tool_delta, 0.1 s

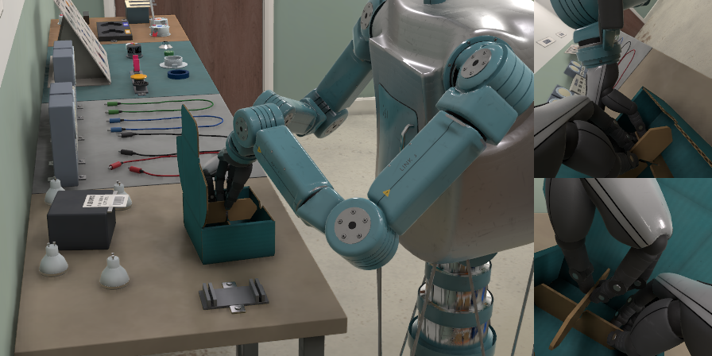R -89 684 1568, -2 97 -25, -97 -8 -22, 0, tips 16 39 124, 23 51 125, 4 52 125. L -73 639 1520, -21 98 3, 31 10 -94, 0, tips 15 -40 124, 21 -52 125, 5 -54 124. Base. Camera 724, 0 36 93, 100 0 0

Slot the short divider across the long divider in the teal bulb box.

R500500500t502518492i497487494m500493496 L502502510t502482493i499512495m500505498 B500500500
